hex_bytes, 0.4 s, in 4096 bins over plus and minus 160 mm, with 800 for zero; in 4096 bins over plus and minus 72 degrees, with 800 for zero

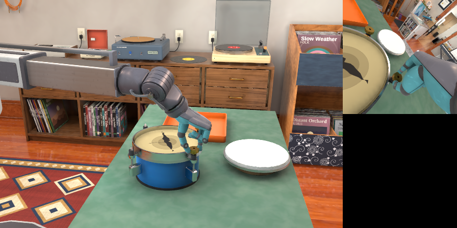R 67 449 933, 0 100 -1, 95 1 32, 5, tips 15 28 122, 16 63 122, 7 32 72, -8 28 65, -17 31 57. Base. Camera 592, 0 35 94, 100 0 0

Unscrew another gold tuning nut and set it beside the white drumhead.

8087FE7C77F9807615FFF80080080080080080080180A7EF80280D7F3800800800800800800
